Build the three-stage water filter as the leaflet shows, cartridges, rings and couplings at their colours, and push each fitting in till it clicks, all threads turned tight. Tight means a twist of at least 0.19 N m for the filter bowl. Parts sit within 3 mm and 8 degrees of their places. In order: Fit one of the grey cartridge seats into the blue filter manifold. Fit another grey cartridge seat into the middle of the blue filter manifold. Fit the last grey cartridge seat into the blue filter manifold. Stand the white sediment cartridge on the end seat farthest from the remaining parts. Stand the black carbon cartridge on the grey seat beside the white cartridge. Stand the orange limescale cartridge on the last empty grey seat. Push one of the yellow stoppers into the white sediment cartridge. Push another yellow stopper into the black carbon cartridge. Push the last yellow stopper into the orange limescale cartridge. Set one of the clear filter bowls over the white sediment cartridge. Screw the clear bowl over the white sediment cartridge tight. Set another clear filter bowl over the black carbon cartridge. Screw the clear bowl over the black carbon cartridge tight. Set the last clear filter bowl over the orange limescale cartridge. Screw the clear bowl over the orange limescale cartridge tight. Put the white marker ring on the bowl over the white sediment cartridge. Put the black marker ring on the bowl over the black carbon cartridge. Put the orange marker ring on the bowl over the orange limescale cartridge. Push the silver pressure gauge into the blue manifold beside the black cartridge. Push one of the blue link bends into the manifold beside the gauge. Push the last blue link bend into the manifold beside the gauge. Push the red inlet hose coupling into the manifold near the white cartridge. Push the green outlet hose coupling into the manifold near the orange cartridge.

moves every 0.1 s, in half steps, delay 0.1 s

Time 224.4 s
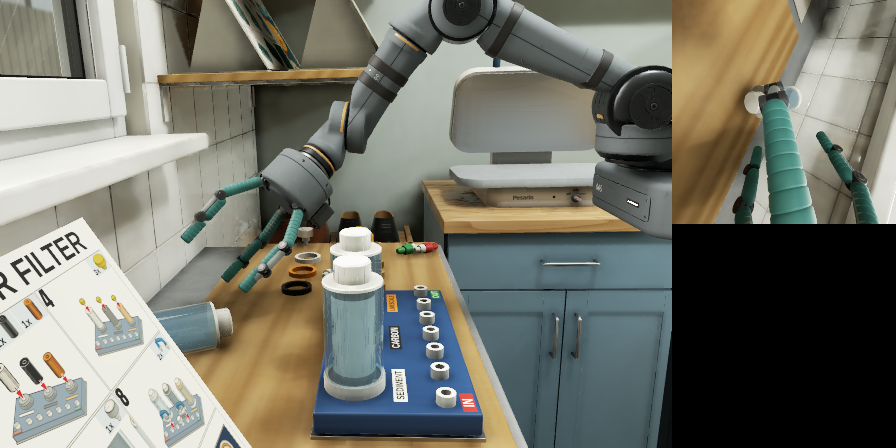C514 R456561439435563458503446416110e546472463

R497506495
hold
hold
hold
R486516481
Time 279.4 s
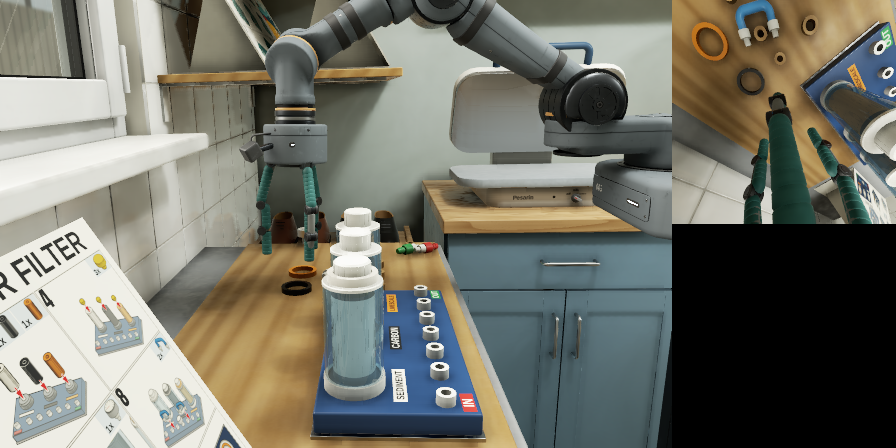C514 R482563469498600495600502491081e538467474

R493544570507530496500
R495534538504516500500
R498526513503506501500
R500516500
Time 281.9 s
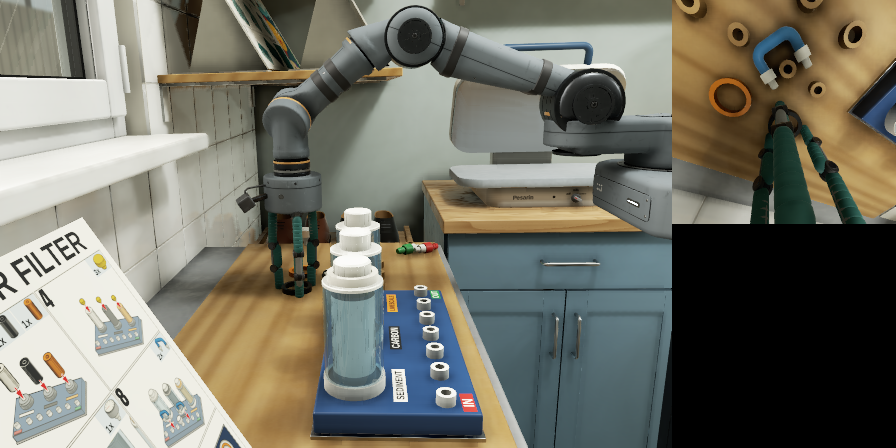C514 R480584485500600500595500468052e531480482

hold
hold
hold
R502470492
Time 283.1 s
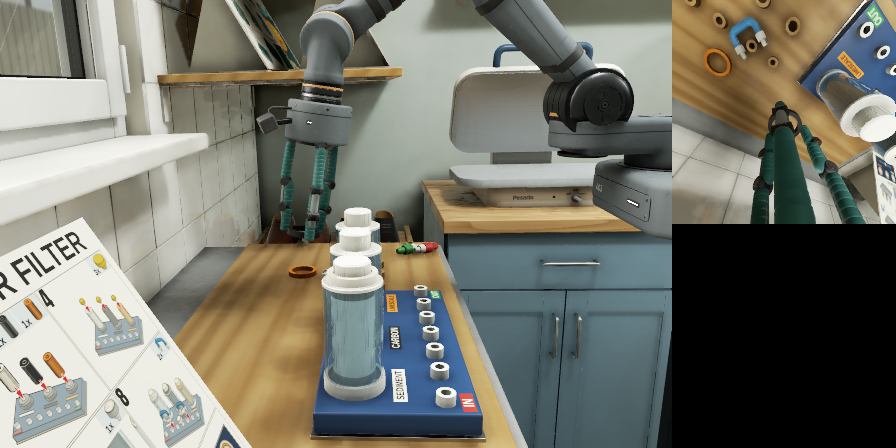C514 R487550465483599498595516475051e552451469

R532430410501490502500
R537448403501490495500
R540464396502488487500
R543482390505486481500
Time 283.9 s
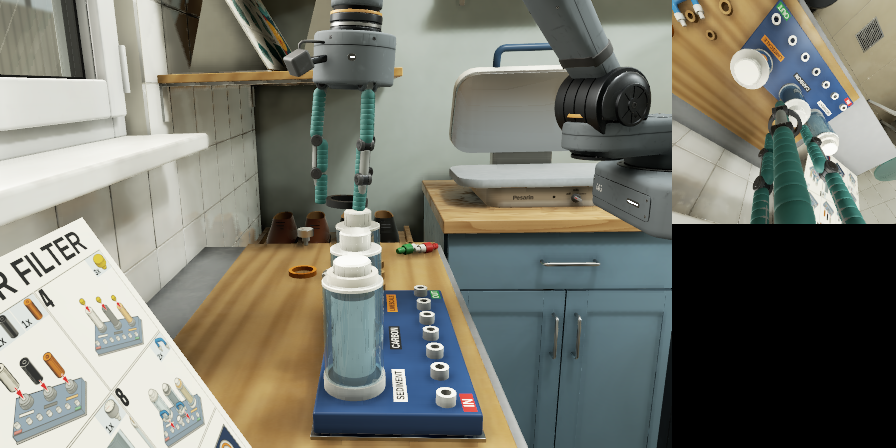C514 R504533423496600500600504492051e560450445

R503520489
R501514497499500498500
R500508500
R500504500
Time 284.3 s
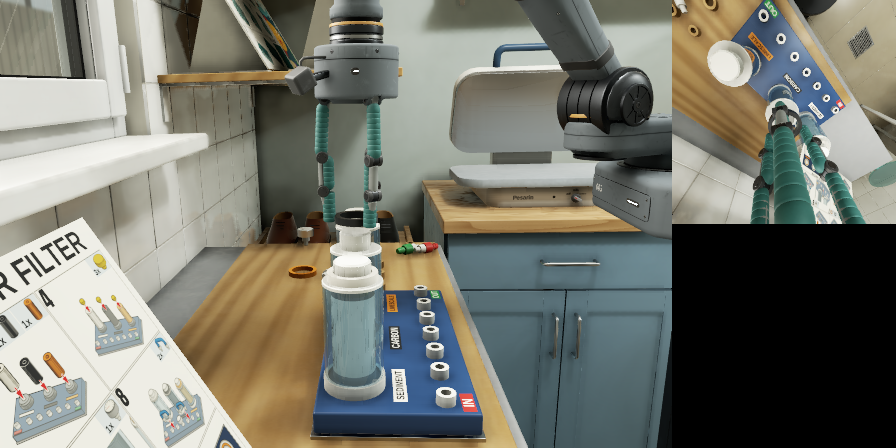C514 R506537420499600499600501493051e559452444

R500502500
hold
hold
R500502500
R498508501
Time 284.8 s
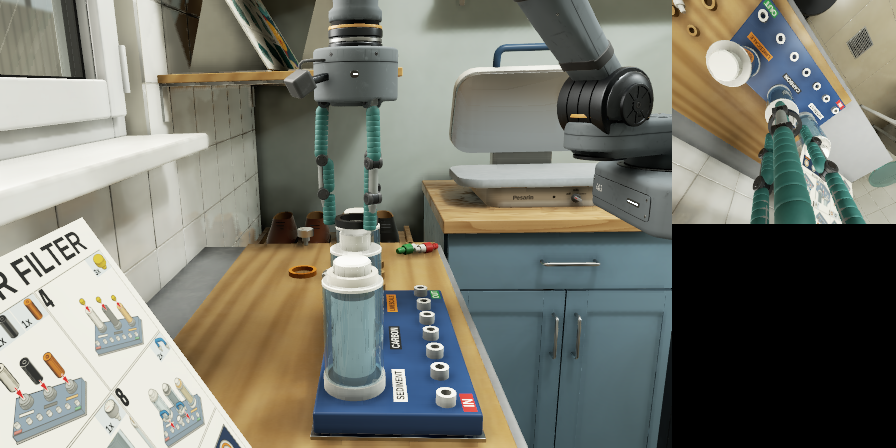C514 R505537420499600499600501493051e559452444

R497510502
R497512502
R498512501
R500510500499500503500
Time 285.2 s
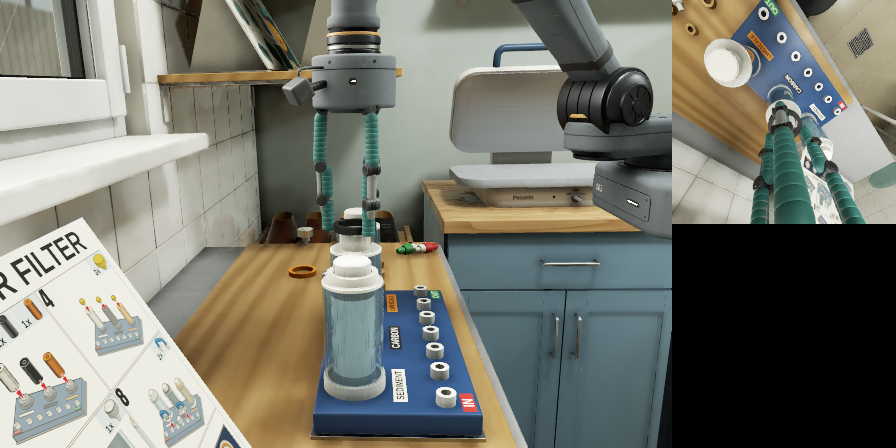C514 R505539420499600499600501493051e558452444

R500510500
R502510499500500500500
R500510500
R500510500
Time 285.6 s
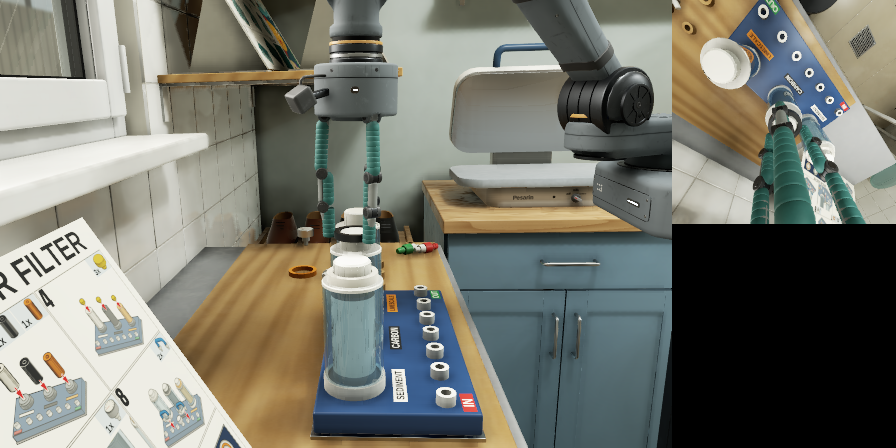C514 R505542420498600499600502493051e558452444

R500510500
R500510500
R500512500
R500512500
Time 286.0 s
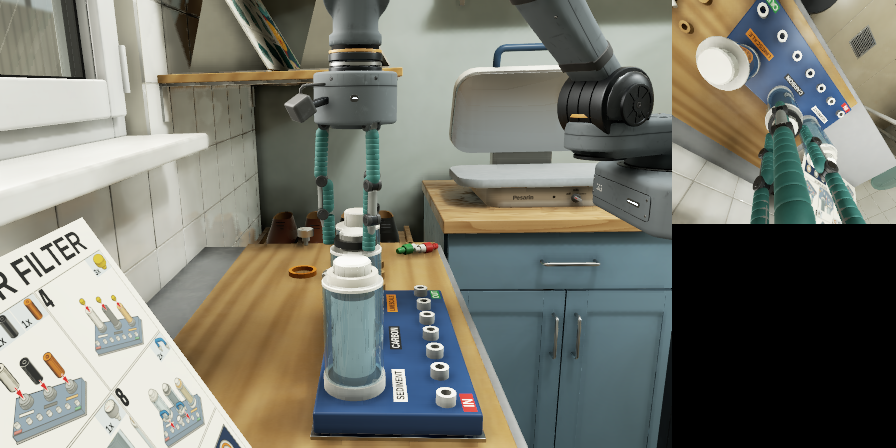C514 R505544420498600499600501493051e557453443

R500510500
R500510500
R500500500
hold
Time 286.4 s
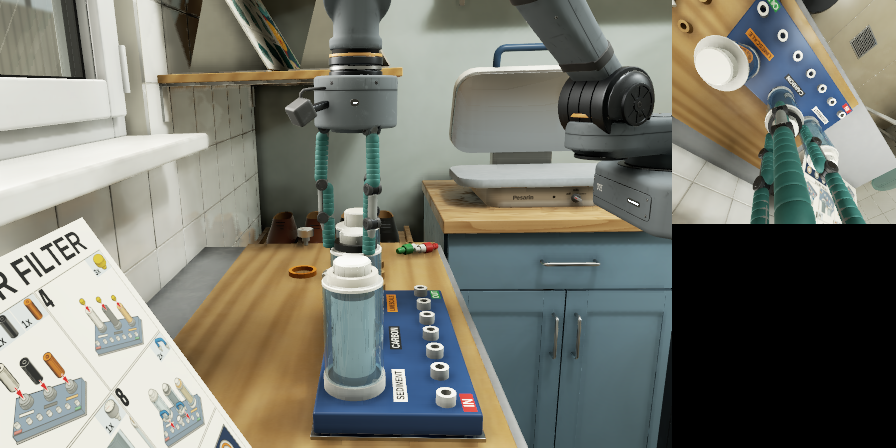C514 R505545420498600499600502493051e557453443

hold
hold
hold
hold
R500500500500500500523
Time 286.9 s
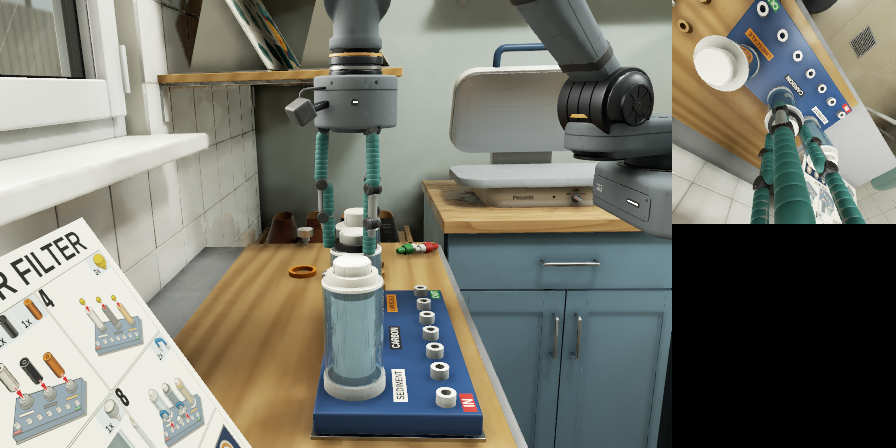C514 R505545420498600499600501493051e557453443

hold
hold
hold
hold
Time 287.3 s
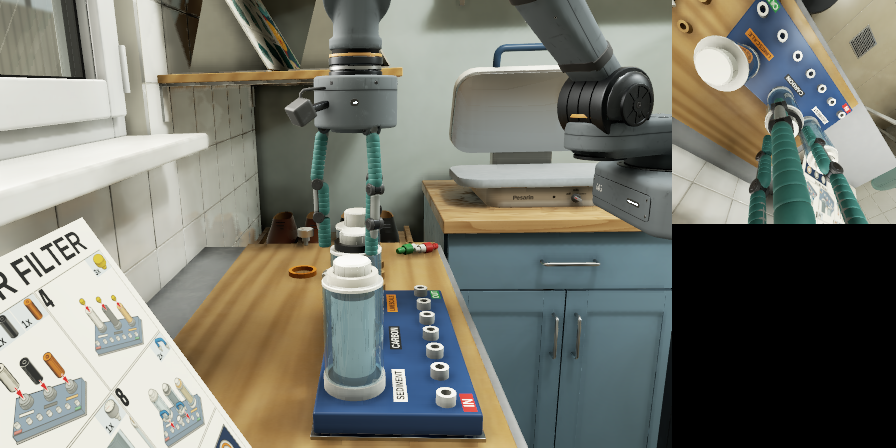C514 R505545420498600499600502493067e557453443

hold
hold
hold
R495476515500504500500
R490454537500510500507
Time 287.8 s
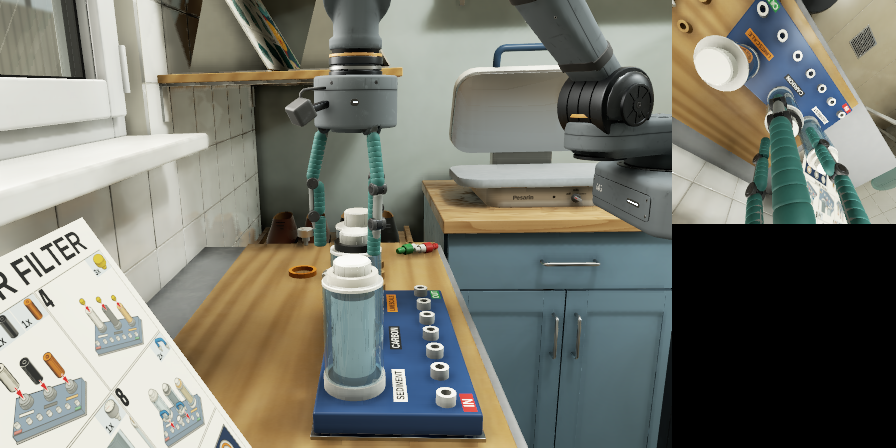C514 R505543421498600499600502492075e558452444

R480450575501520502500
R473462605502530499500
R466472621502534499500
R465482624502536499500
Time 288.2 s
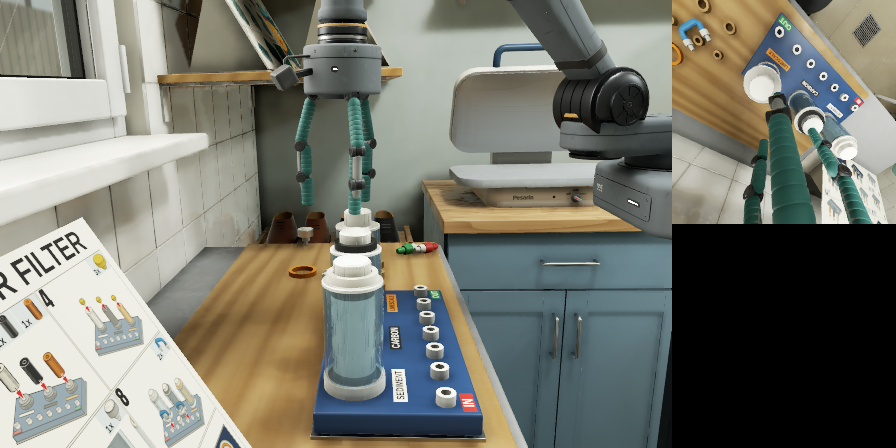C514 R500535438498600500597502476082e558450452

R466488626503536501500
R466494626503536501500
R465500624503536501500
R465508624503536501500
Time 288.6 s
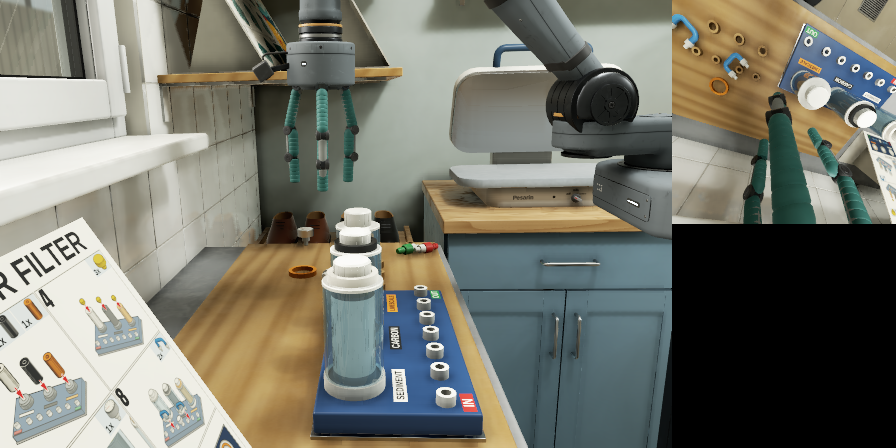C514 R492532468498600502585503448082e552452469

R469530615503532501500
R472554604503528501500
R475580590503526501500
R477598577503524501500
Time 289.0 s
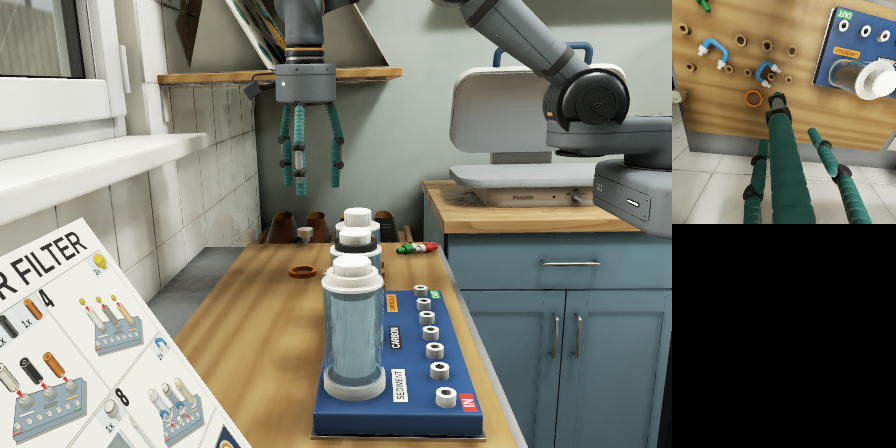C514 R486543491499600504571503430082e544460481

R479606569501520502500
R480606564501518502500
R485596552502514503500
R488580538502510503500
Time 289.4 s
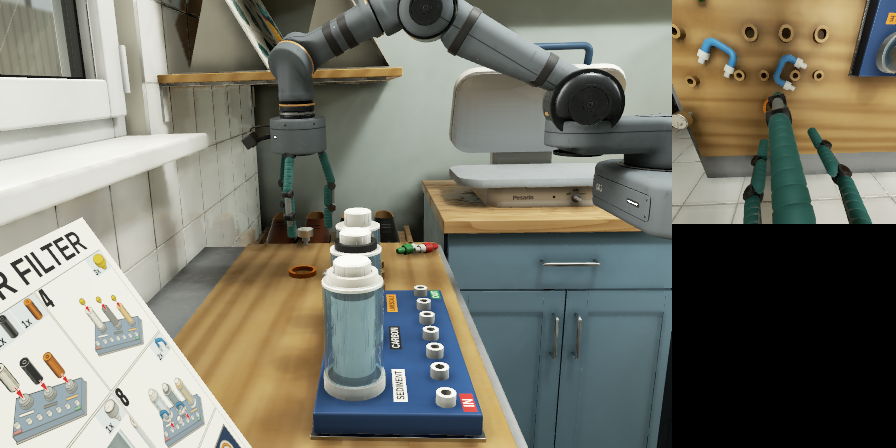C514 R482563504501600504561503421082e538469488

R494554518
R497532507
R497516499501500502500
R499508498
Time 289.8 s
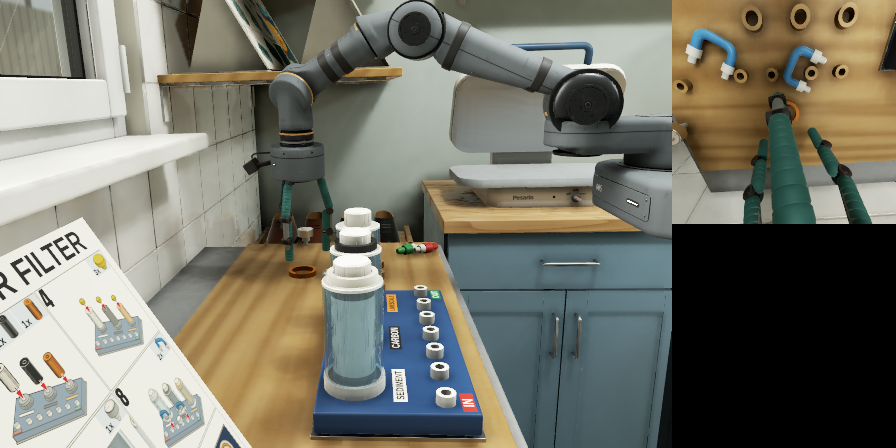C514 R481574508500600505559504419082e534477492

R499504498
hold
hold
hold
R502520499
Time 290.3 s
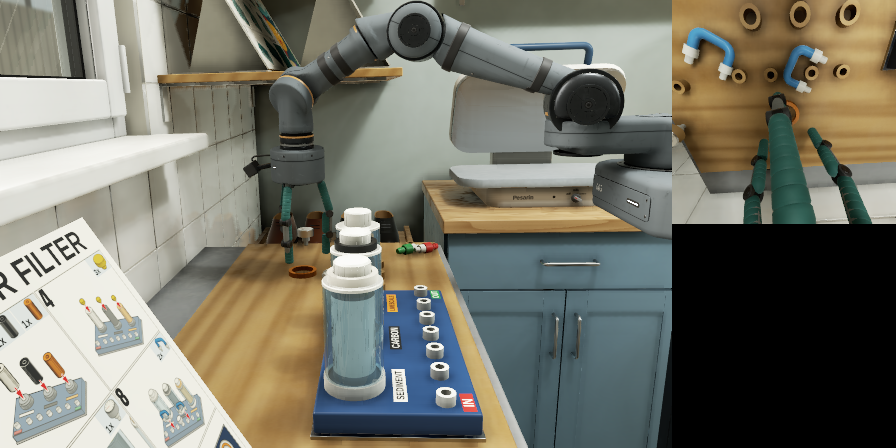C514 R481574508499600505559505419082e534477491

R502540499
R501544497
R501534497
R502520499
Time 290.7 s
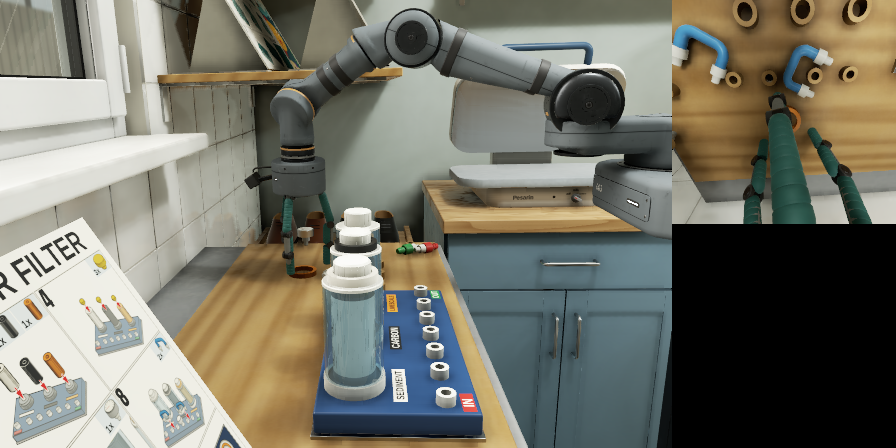C514 R481582508500600505559504419082e532481491

hold
hold
R499498498500500500460
R499500498
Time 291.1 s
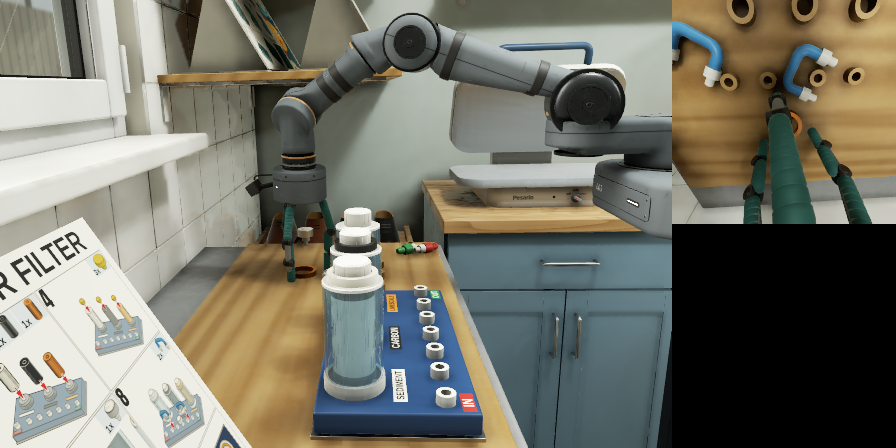C514 R482583507500600505559504419081e532482491

hold
hold
hold
hold
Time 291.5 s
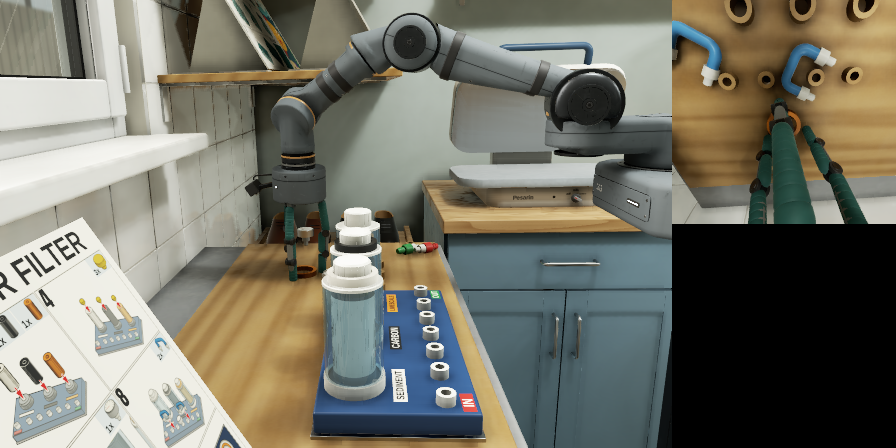C514 R481583507499600505559504419057e532482491

hold
hold
hold
hold
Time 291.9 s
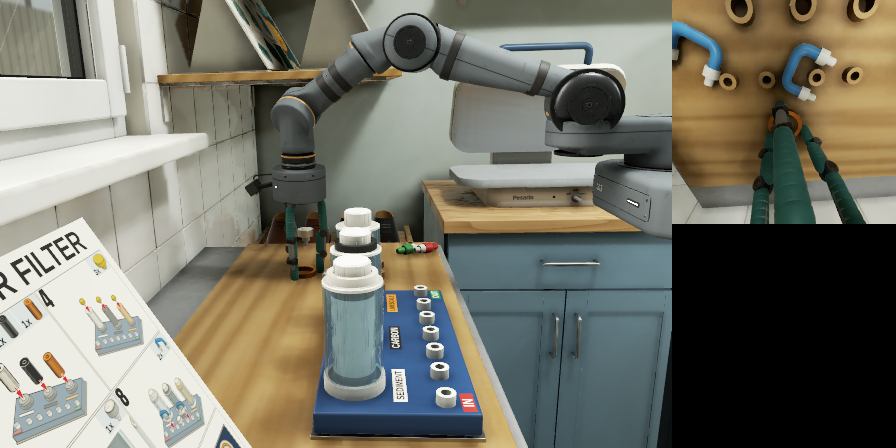C514 R481583507500600505559504419052e532482491

hold
hold
R501472497501500502500
R505438490500498504500
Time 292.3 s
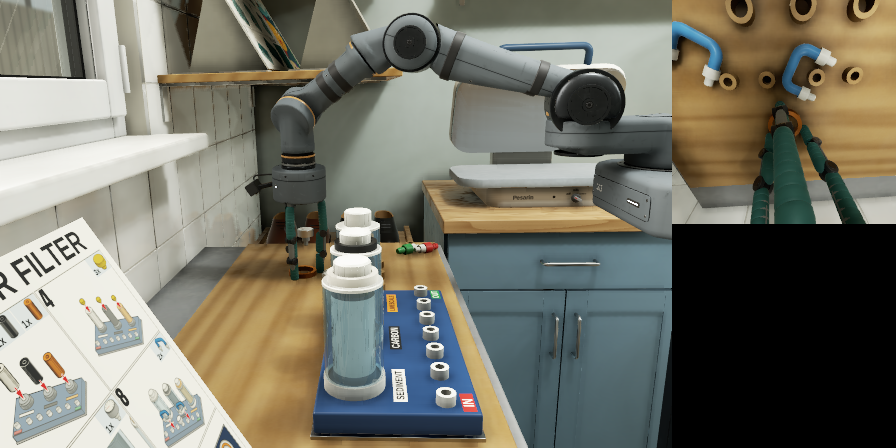C514 R482583507500600505559504419051e532482491

R514412466501496509500
R523404446501494513500
R526400435502492515500
R528400434501492513500
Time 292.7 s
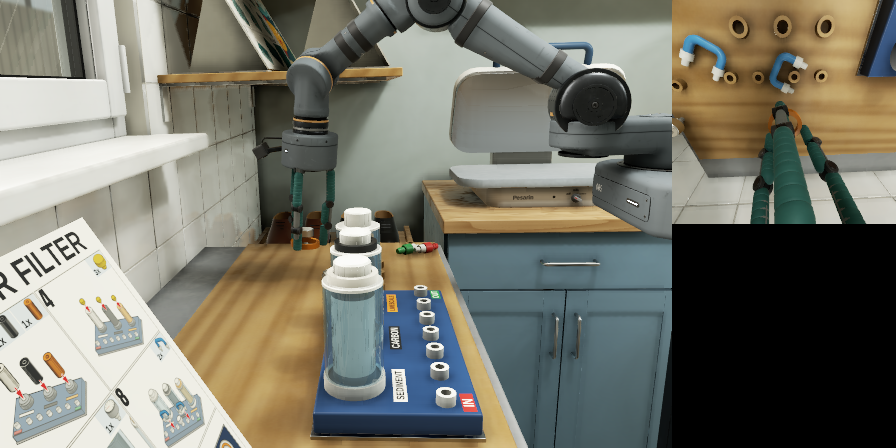C514 R485564499490599506561511421051e541466485

R529402436501492513500
R528406434500490512500
R532418426501490506500
R534430418500490500500
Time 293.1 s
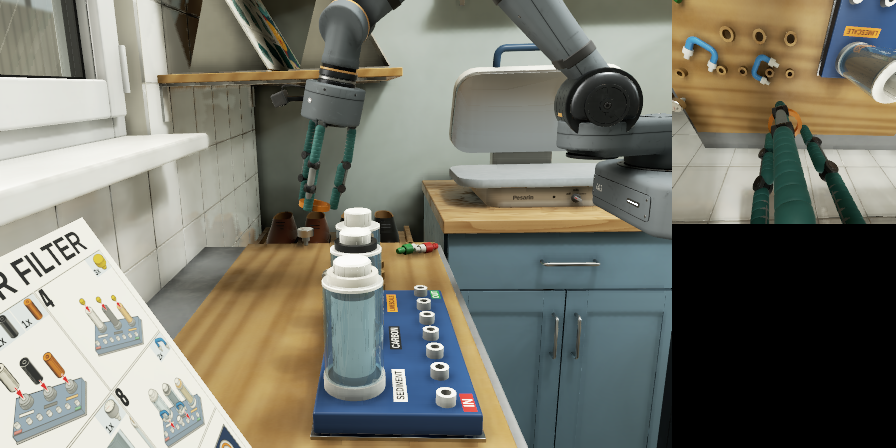C514 R492541483478597506565519426051e562446471

R538448412500490493500
R542464407501488486500
R545480398501486478500
R547494396502486476500
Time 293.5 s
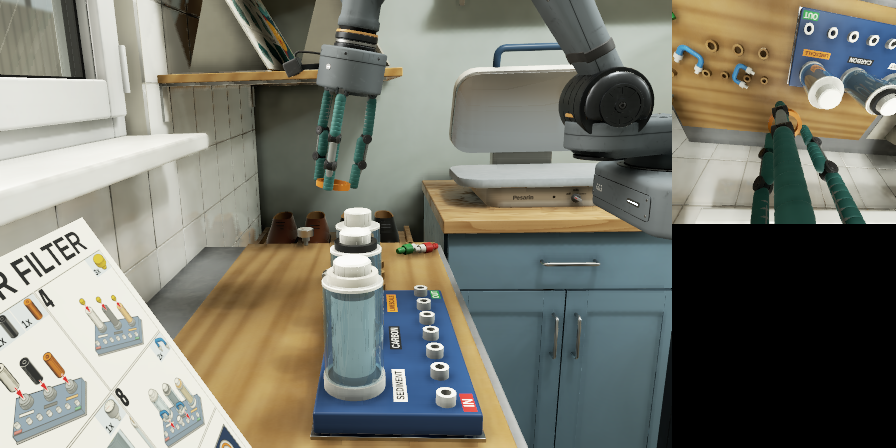C514 R500533466484599505571515431051e568443464

R538510416501490478500
R525520445498494485500
R512522474498496492500
R505518492
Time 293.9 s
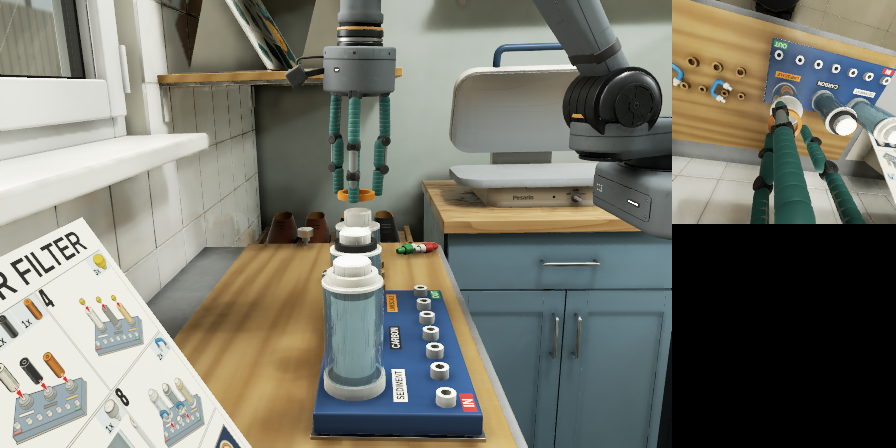C514 R507536450497600505577505437051e565445455

R501512497
R499506498
R500504500
hold
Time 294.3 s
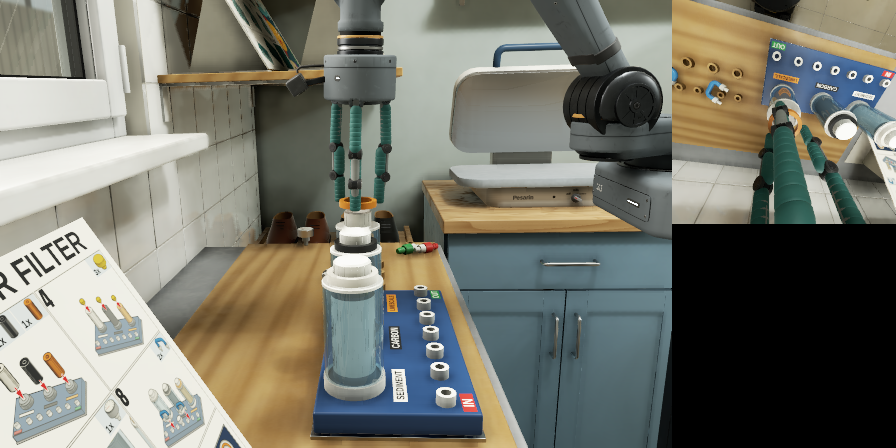C514 R507537450497600504577505437051e565446455

hold
hold
R498502501
R498506501
R498508501502500499500
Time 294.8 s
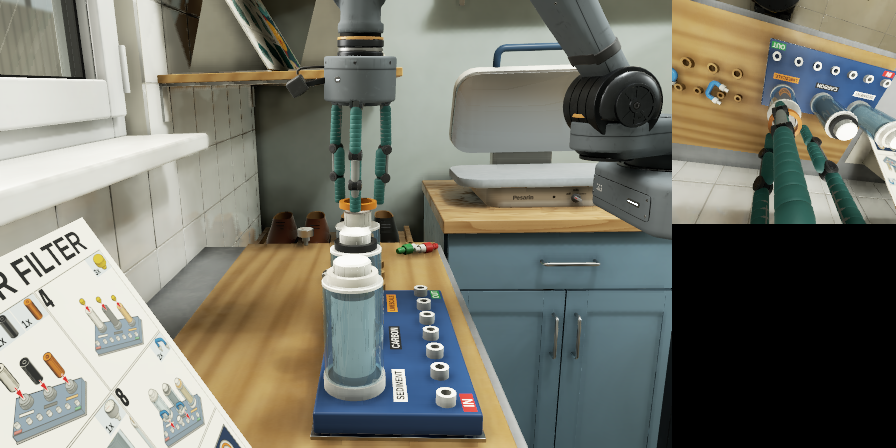C514 R507538450497600504577505437051e565446455

R498510501
R499510498
R500510500
R500510500
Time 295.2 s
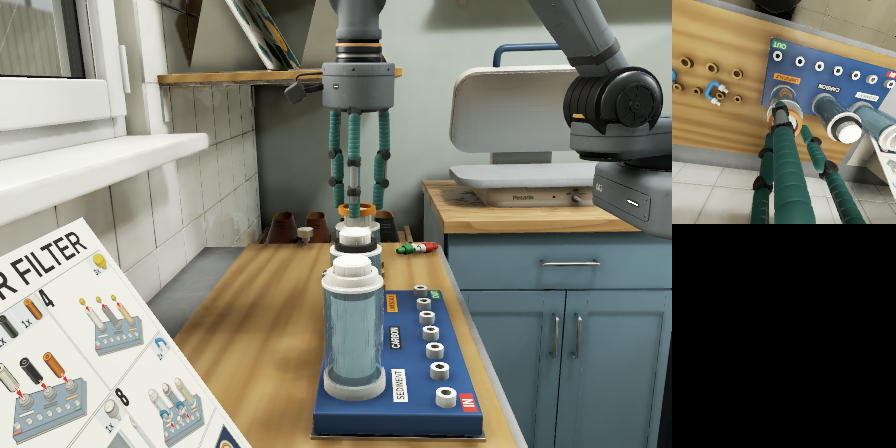C514 R507540450498600505577505437051e563446454

R500512500
R500512500
R500510500
R500510500
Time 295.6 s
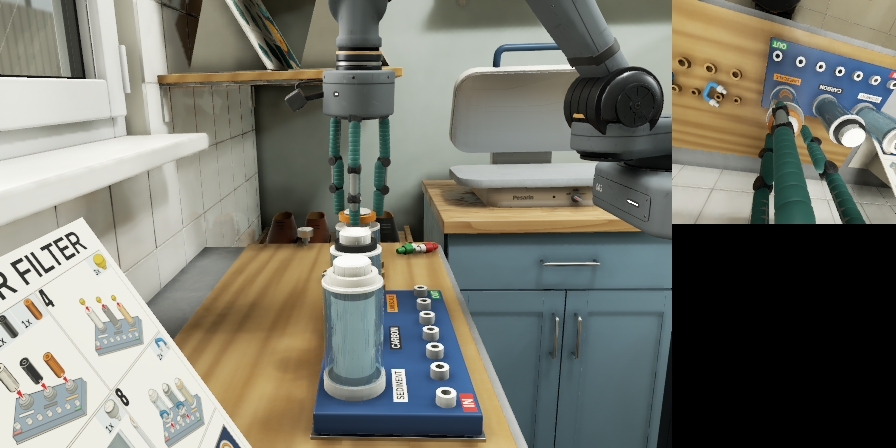C514 R507543450498600505577505437051e563447454

R500510500
R500510500
R500510500
R500500500
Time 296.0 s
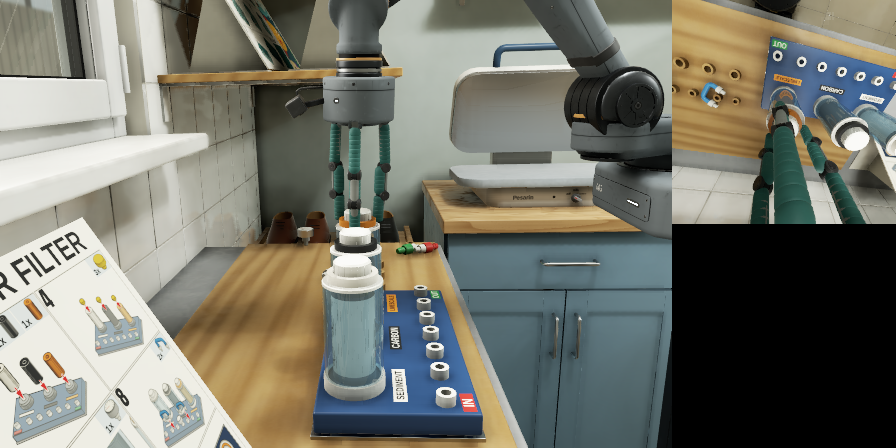C514 R507544450498600505577505437051e562447454

hold
hold
hold
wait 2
R500500500500500500524
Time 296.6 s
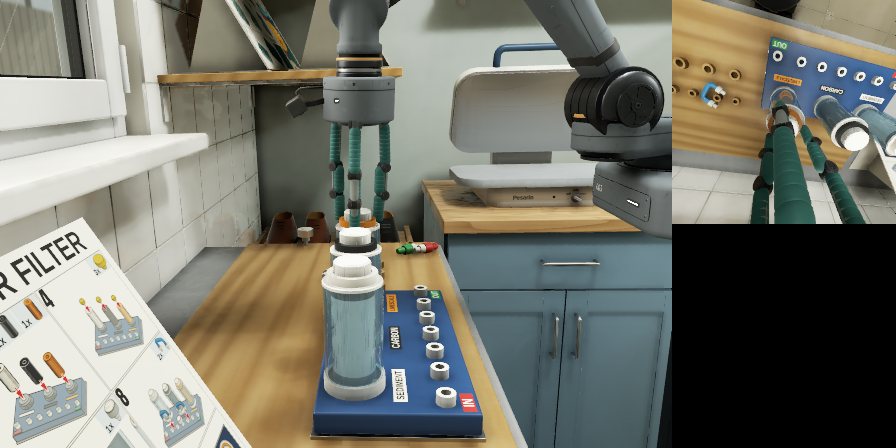C514 R507544450498600505577505437051e562447454

hold
hold
hold
hold
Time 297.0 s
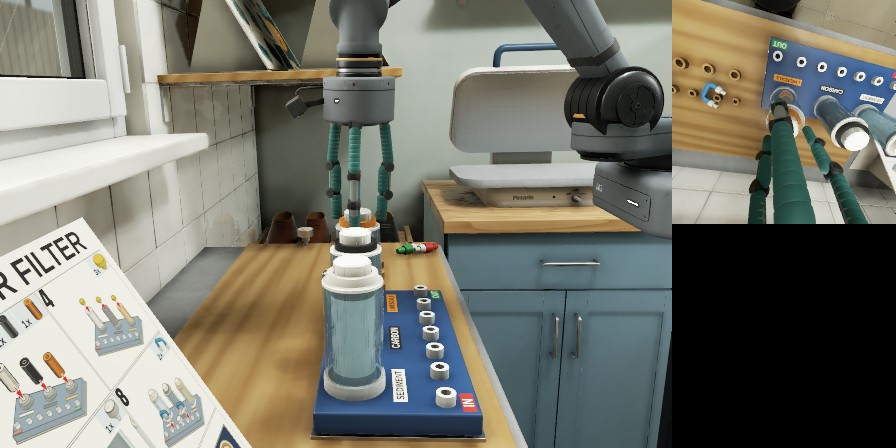C514 R507544450498600505577505437067e562447454

hold
hold
hold
R498478508499496503500
R497458523501492506497
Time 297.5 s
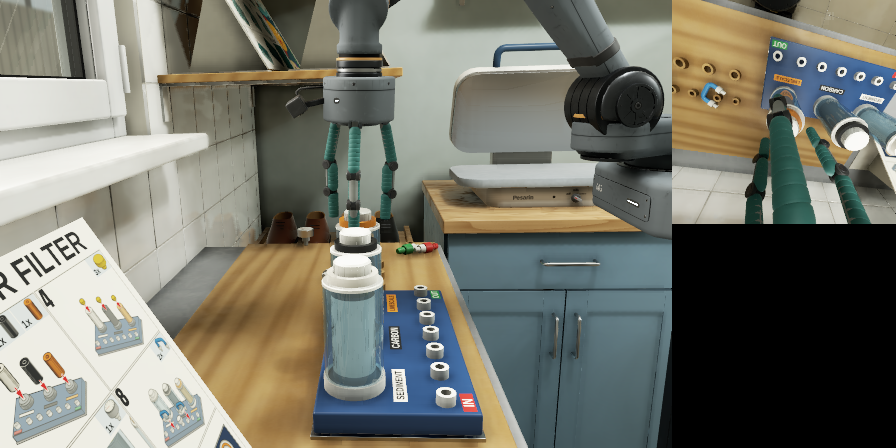C514 R507544450498600505578505437076e562447454

R494452560503480512500
R489460593503470517500
R485464610504466521500
R485464610504466521500
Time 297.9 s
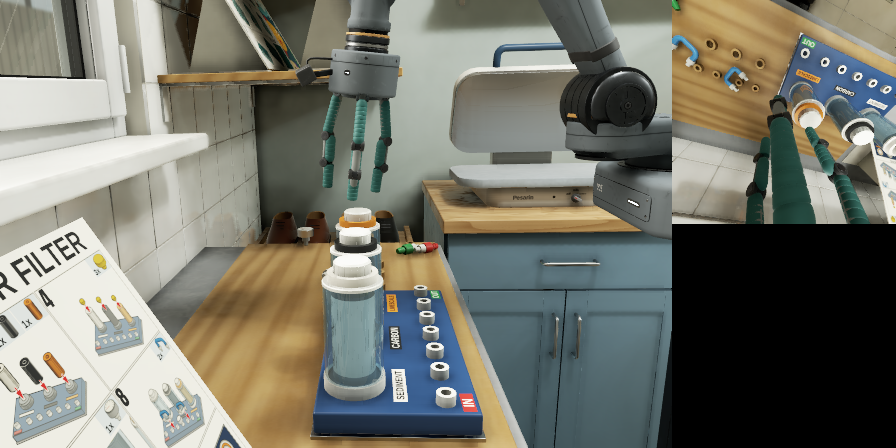C514 R505534468484599505587517454073e572441464

R488464599503468520500
R488468584504472518500
R490478565504478514500
R494486541502486508500
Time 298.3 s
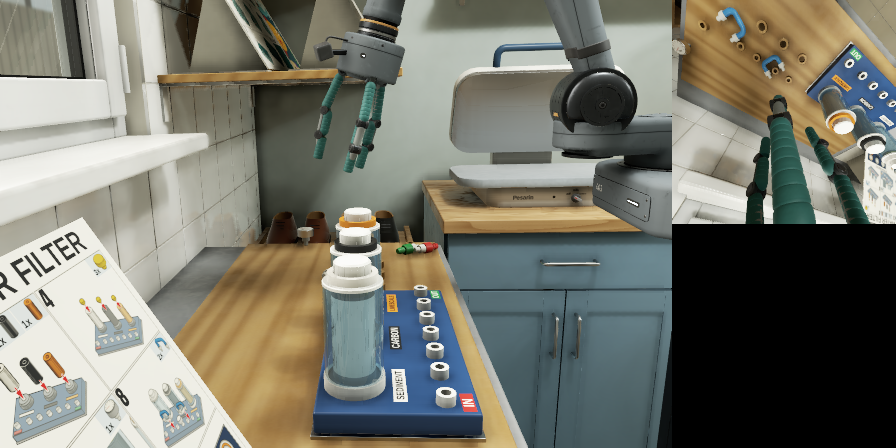C514 R502527486470595502592530474073e579438474

R495494519
R499498505501498502500
hold
hold
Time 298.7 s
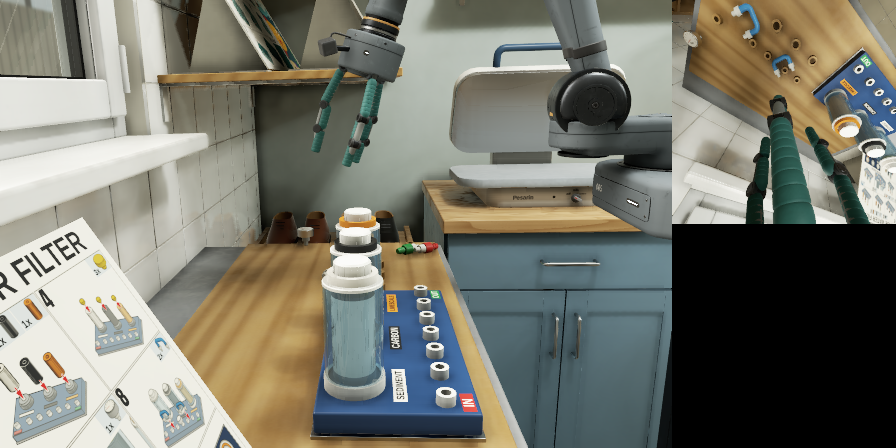C514 R502526489468595502592532477073e580438476

hold
R499508498e498508501
R499520498e498520501
R500532500e498532501
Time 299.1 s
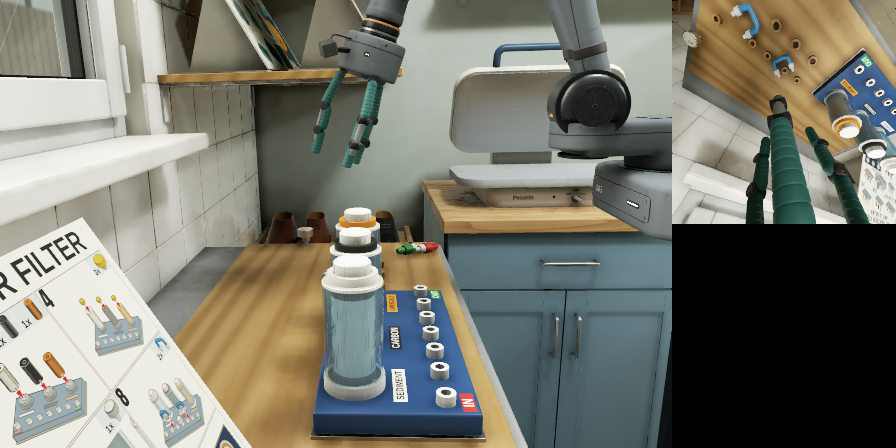C514 R502527488468595502592532477073e580438476

R501542502e498540501
R500552500e496544500
R500550500e497544499
R500544500e500542500
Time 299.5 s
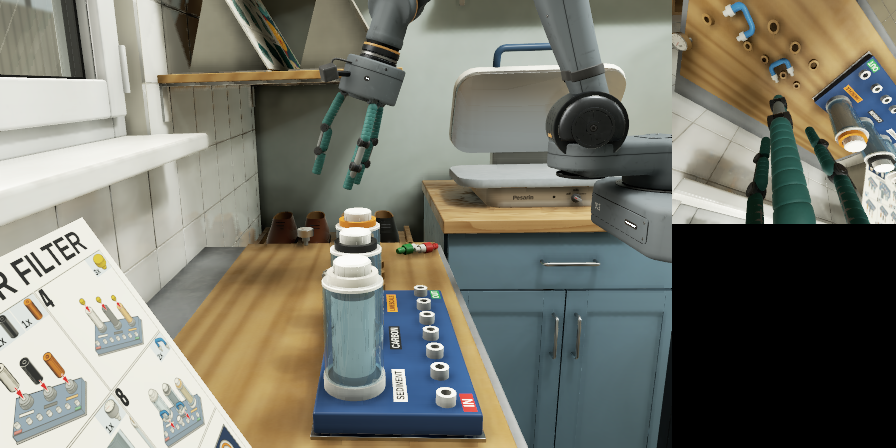C514 R502537488468595502592532477073e579446476

R500540500e500542500
R500542500e498542501
R500540500e500542500
R500542500e500542500
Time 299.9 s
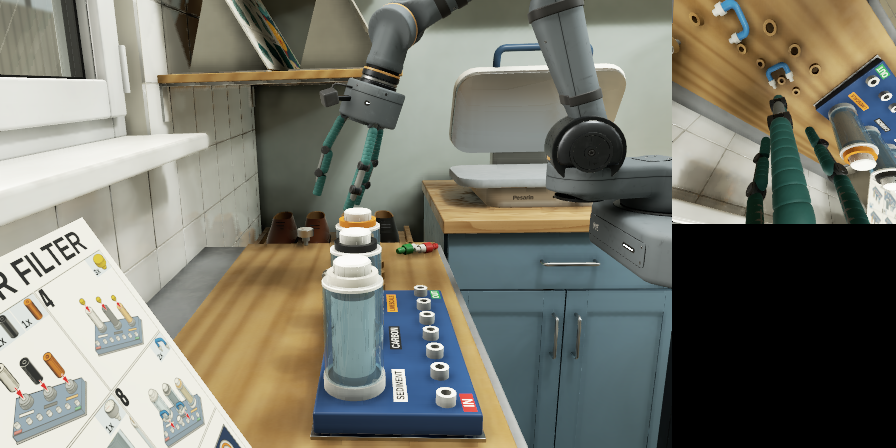C514 R502548489468595502592532477073e579457476

R500540500e500542500
R502542499e500542500
R500540500e500542500
R500542500e500542500
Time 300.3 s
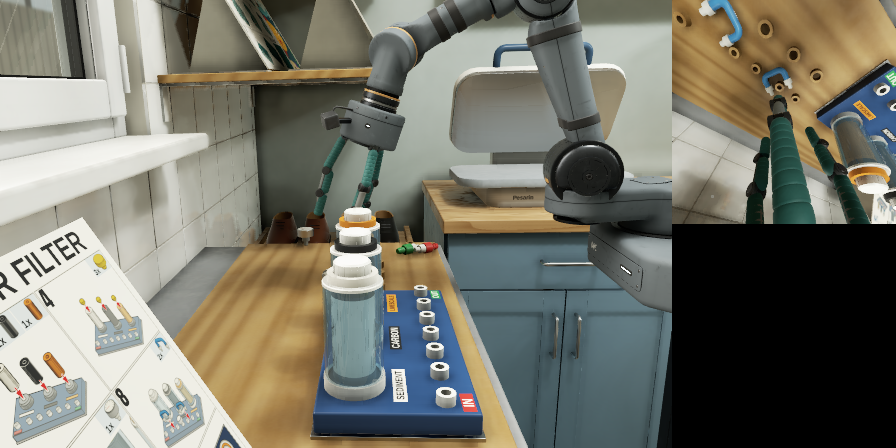C514 R502556488468595502592532477073e579464476

R500540500e500542500
R500532500e502542499
R500520500e503532501
Re500514500
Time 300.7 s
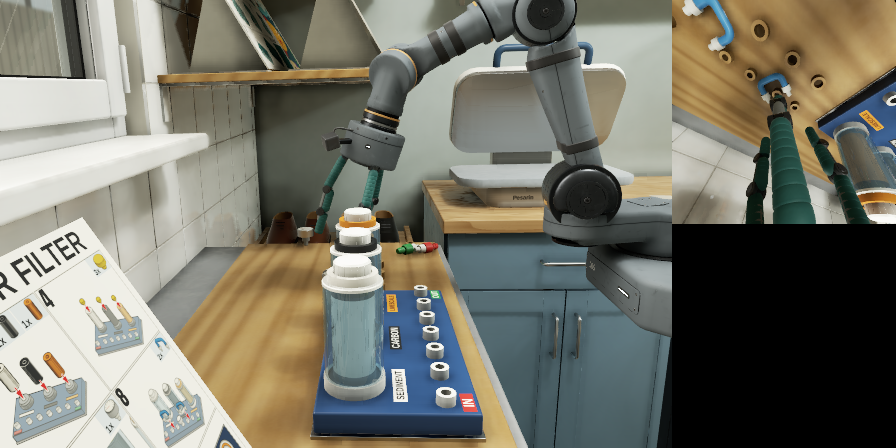C514 R502563488468595502592532477073e580473476

hold
hold
hold
hold
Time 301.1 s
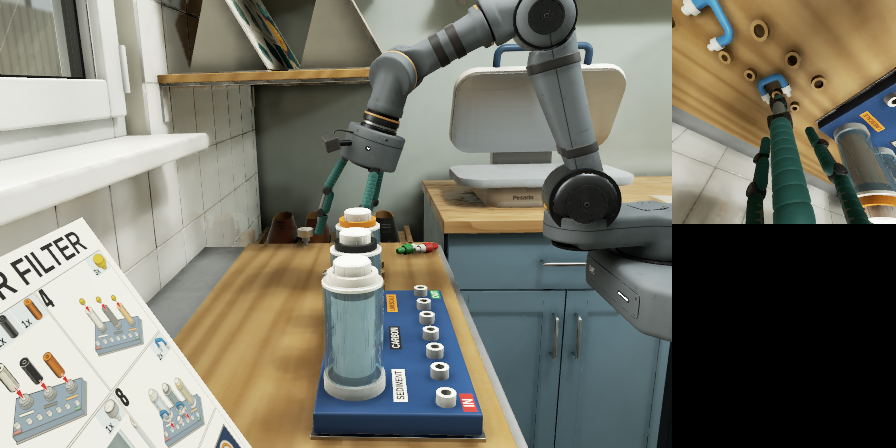C514 R502564489468595502592532477073e580475476

R498516527502492511500
R496530554504484521500
R493532572507478526500
R490526572511476526500
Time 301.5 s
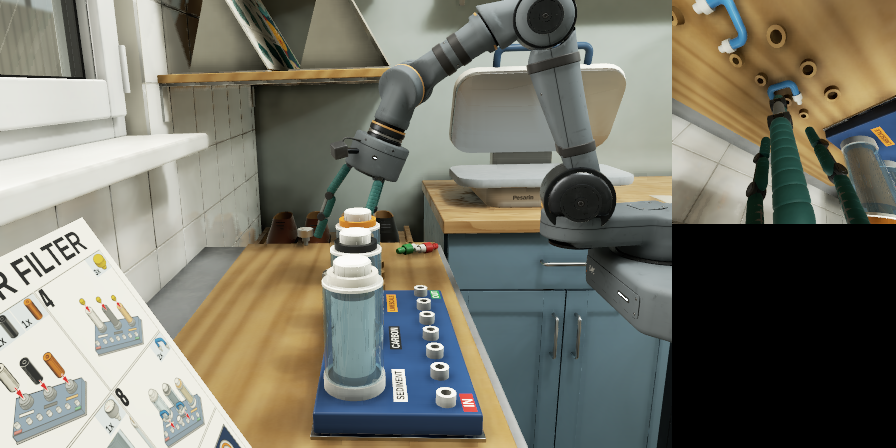C514 R501568496459591500590541485073e582475479

R489526570513476525500
R489518586512472521500
R489508605510468517500
R484500613507462515500
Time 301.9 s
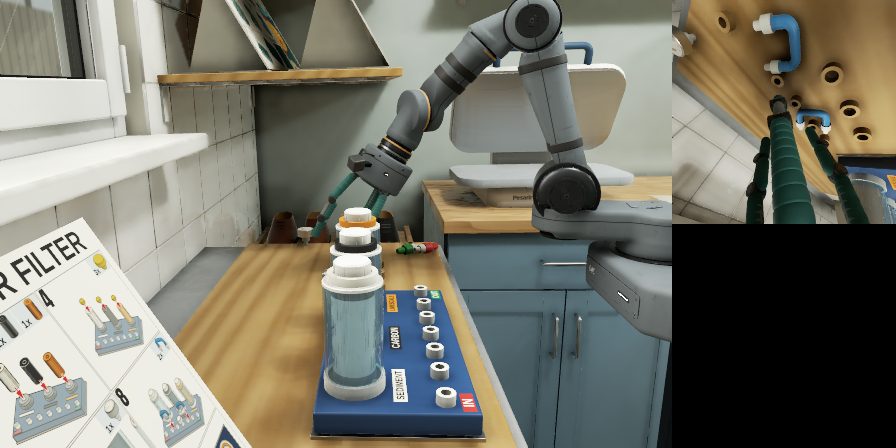C514 R498573516444583498582556510073e583475501

R482492614504458514500
R480484617502458515500
R483480618500458516500
R487480618499458517500
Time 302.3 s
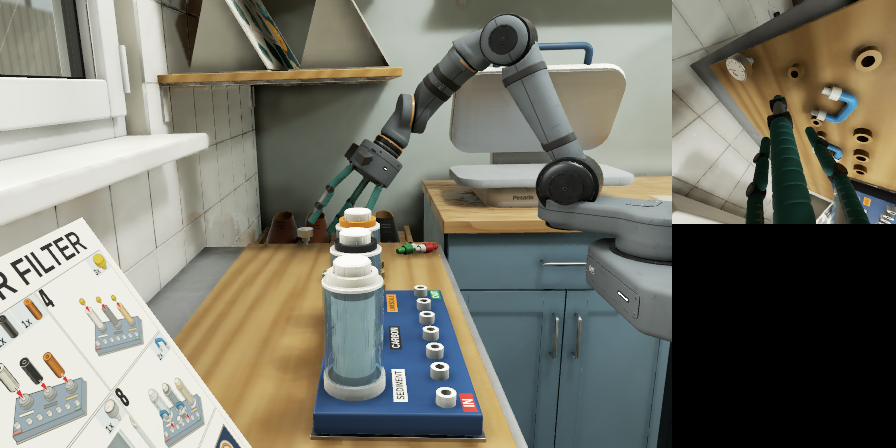C514 R494570540439577481570563535073e580482526

R490480614497462518500
R484488596493472511500
R472502566490484499500
R470510535490492492500
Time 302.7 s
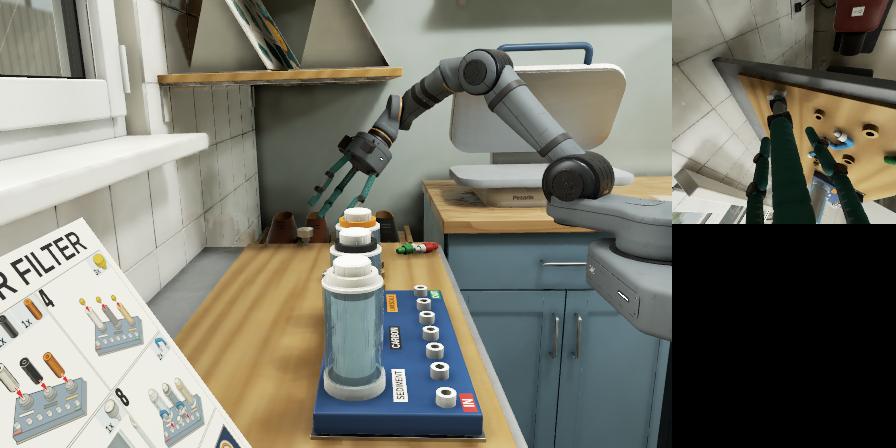C514 R490568560441573464557569545073e574498547

R475510517495498491500
R485506509497502495500
R491504505498502497500
hold
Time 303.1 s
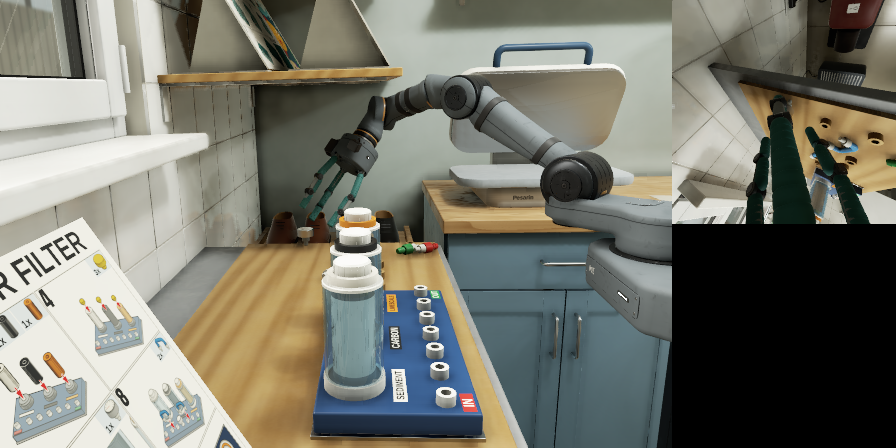C514 R487569562446574461560567543073e569505551

hold
hold
R483514492
R466530483
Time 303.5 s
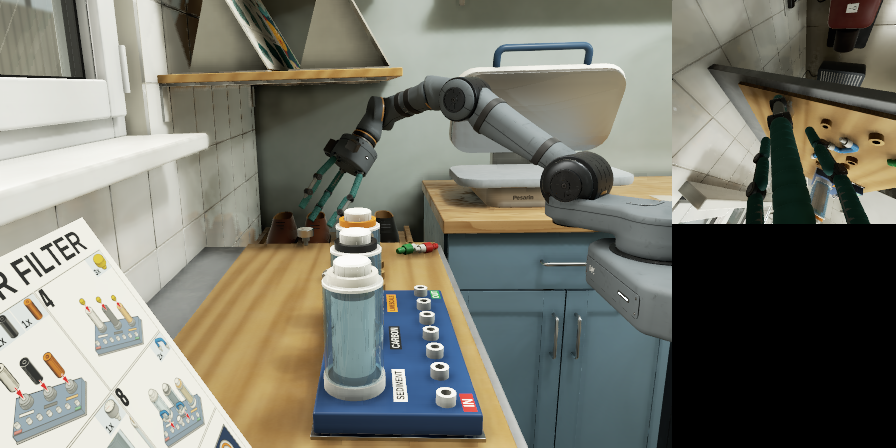C514 R486570563446574461561567543073e569506551

R460540477
R467538480501502502500
R475532485
R480528486
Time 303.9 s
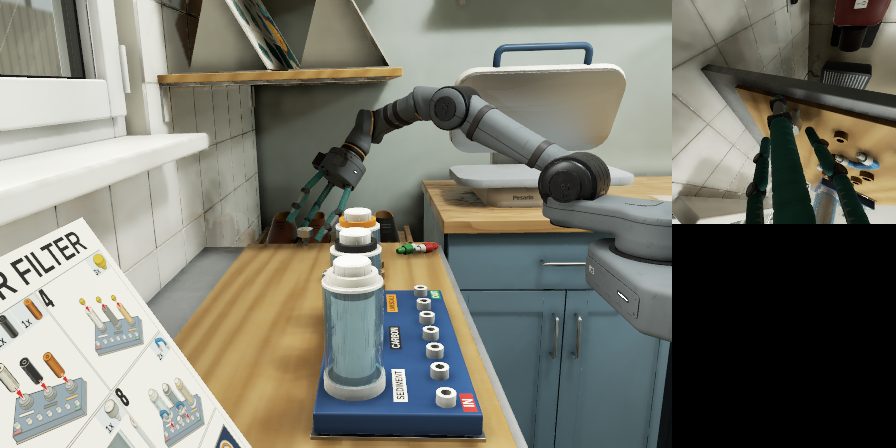C514 R478579558445574461561567543073e562511549

R488516491
hold
hold
R496506500500500500460
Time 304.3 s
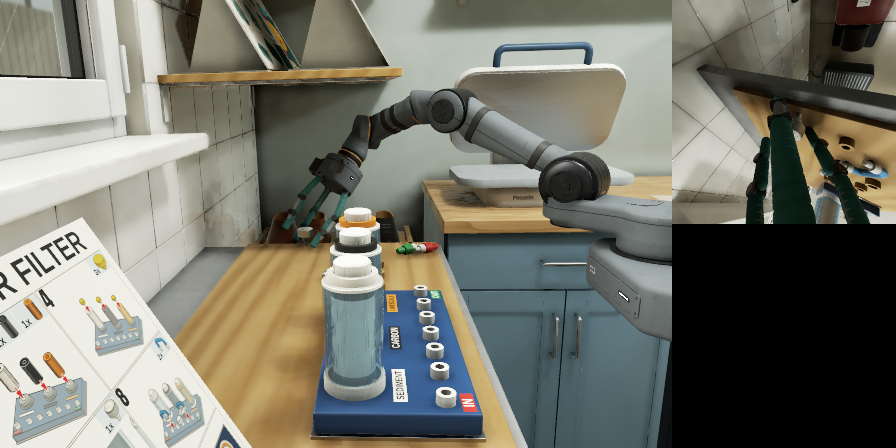C514 R477580557445574461561567543072e561512549

hold
hold
hold
hold
